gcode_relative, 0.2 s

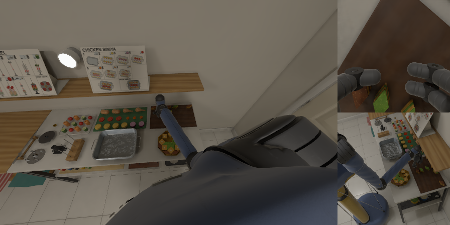R 715 -286 45, -1 0 -100, 99 12 -1, 37, tips 0 -31 158, 15 29 160, -15 29 160. Base. Head -29 52. Camera 121 -42 949, 54 -30 -79, -48 -88 0

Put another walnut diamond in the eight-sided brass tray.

G91 G1 X43.7 Y-0.1 Z-1.1 A0.0 B0.2 C-2.1 S37.6
